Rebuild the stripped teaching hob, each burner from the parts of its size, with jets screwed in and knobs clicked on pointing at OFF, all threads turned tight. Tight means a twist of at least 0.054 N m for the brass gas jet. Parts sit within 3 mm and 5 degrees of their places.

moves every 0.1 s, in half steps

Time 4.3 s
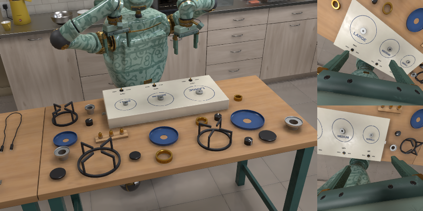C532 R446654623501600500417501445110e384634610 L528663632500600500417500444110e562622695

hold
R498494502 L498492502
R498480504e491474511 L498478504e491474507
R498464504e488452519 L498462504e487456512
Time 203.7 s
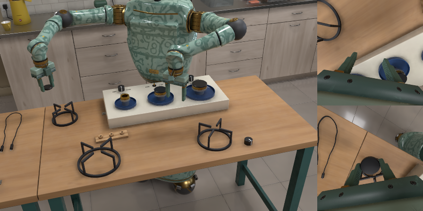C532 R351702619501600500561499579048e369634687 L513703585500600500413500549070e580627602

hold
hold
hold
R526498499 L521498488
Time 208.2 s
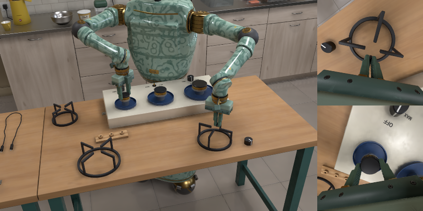C532 R450711607500600500561500579048e398639654 L558722554500600500412500548007e597640610

hold
hold
hold
R500496502 L500496502
R498478502 L500476502
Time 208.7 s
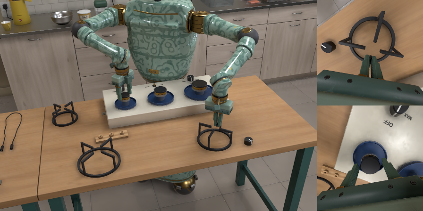C532 R450710607500600500561500579062e398639654 L559721554500600500412500548007e597640610

R492458501 L500448502
R463454496 L496418502498502500500
R431464492500498500500 L493396509
R408476490 L482390520
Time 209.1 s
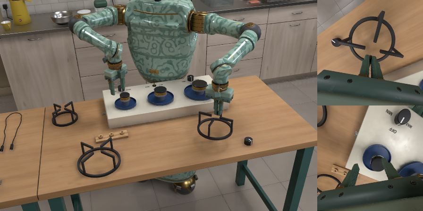C532 R440702605500600500560500580062e393633658 L558704555500600500412500548007e599635612

R400486489500498500460 L471394531
R400492487 L457412547500502500500e508464513
R400496487500498502500 L446428560e503466510
R400498487500496502500 L436448574500504502500e501470508
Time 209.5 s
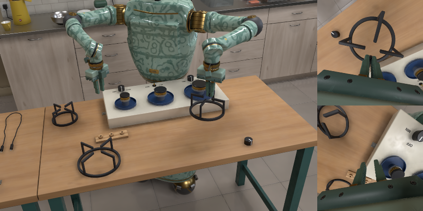C532 R418701602500600500559500581022e385631665 L548687566501600500413500549007e601628614

R400502489 L431466580
R398500487500498500500 L427480583
R400502487 L427490585500502500500
R400508487500498500500 L427494587
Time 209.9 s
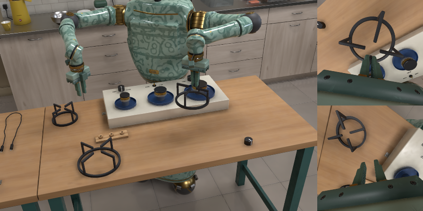C532 R396701600500600500558500582022e381633669 L533684583501600500414500550007e599624614

R404516487 L425496587
R412532488 L427496585498502502500
R424546488498498502500 L427496585
R449552494 L427496587500502502500
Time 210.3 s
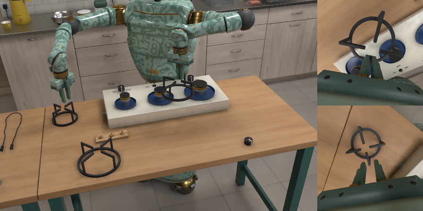C532 R378709597500600500557500582022e381638668 L517684601500600500414500551007e590618609

R475546497498498500500 L427498585
R492528499 L427500587500502500500
R500510500 L431506584500504500500
L443528569
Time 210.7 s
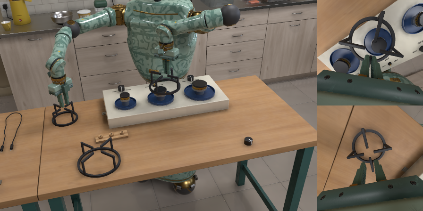C532 R376714597500600500556500583022e382642667 L502686619501600500415501553007e572611604

L459550549
L479560527
L493552509
L500530504
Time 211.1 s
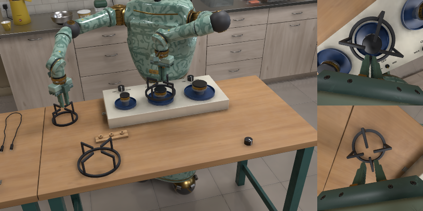C532 R376714597500600500556500583022e382642667 L498698623500600500415500553007e562616599

L502508502
L500498502
hold
R500502502 L500498502
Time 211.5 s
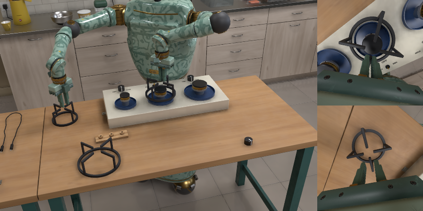C532 R376714597500600499556500583022e382642667 L498699623500600500415500553007e561617599

R500516502502500500500 L498510502
R500532502 L498524502
R500534500502502500500 L498526502
R500522500 L500520502
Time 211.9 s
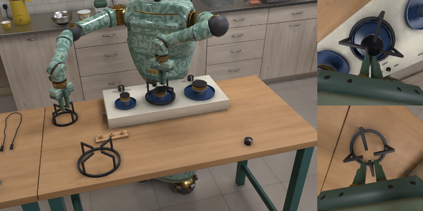C532 R376721597500600501557499582022e383645666 L498704623500600500415500553007e560620598

R500510502 L502514502
L500510502498498502500
hold
L500498500
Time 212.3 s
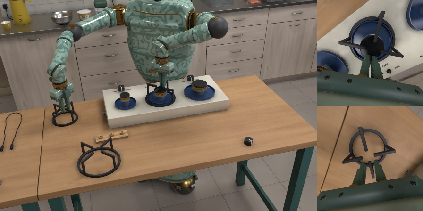C532 R376721597500600501557499582022e384646666 L498706623500600500415500552007e559622597

hold
R500498502500500500478
hold
hold
hold
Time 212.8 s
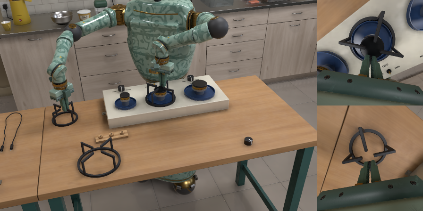C532 R376721597500600501557499582006e383646666 L498706623500600500415500552007e559622597

L500498502500500500511
hold
hold
hold
R500494502 L502496500
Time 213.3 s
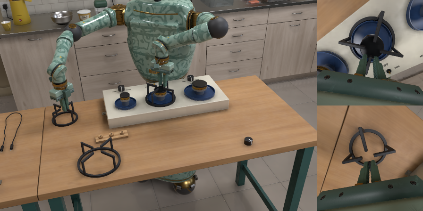C532 R376721597500600501557499582007e384646666 L498706623500600500415500552018e559622597

R500476500 L504478498
R502448500 L511460493500498500500
R506418501 L535458474500494500500
R512398503500498502500 L561468451500490500500
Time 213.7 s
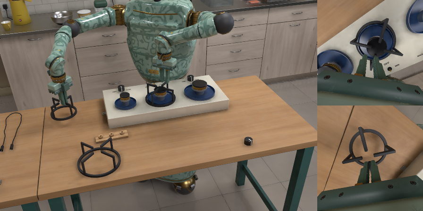C532 R376709597501600501557499582007e382641667 L503699619500600500413500550018e566618599

R527392503 L577482435500488500500
R543400503 L581490430500486500534
R561414505500498500500 L581496430500486498500
R579428507 L581498430498488498500
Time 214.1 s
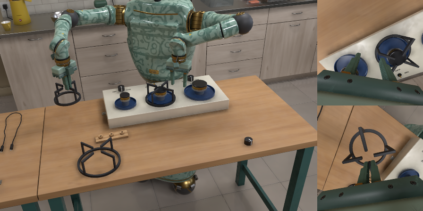C532 R387690598500600501555499583007e382628669 L520697604499600501409499541052e588622607

R596448509 L582500428498486498500
R606468510500498500500 L582500428500486498500
R608484510 L582500428500486498500
R608492512 L582500428498486500500
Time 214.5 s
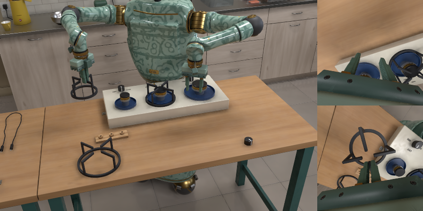C532 R409685599500600501555499584007e384623668 L537697589499600500405499531052e602628615

R608494512500498500500 L582500428498488498500
R610496512 L582500428500488498500
R610498510 L582500428500486498500
R606500510500498500500 L580500429498486498500
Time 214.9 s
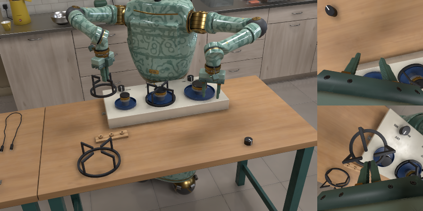C532 R433684601500600500554500584007e391622662 L554697574499600501403499522052e608632621

R606502512 L580500429498486498500
R604506512500498502500 L580500429498486498500e498500498
R584528509 L580504429498486500500e493496493
R559550505500498500500 L580510429500486500500
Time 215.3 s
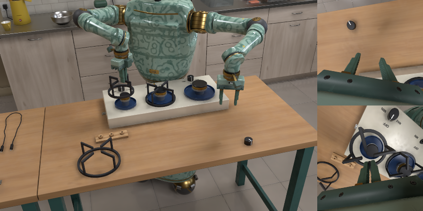C532 R453689603500600500553500585007e401624654 L572698558498600500401498512052e609633621

R529560505 L579522431500488498500
R506552503 L573534433498488498500
R498530502 L564556442498486498500
R498508502 L553574452498486498500
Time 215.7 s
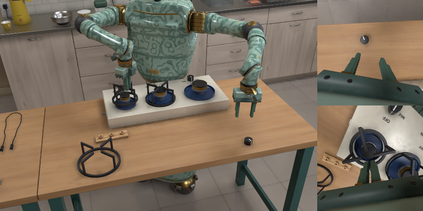C532 R455699603500600500553500585007e403631652 L586707545498600501400498503052e603635615

L538588465498488498500
L526592477498488498500
L513582488498488498500
L504564496498492498500
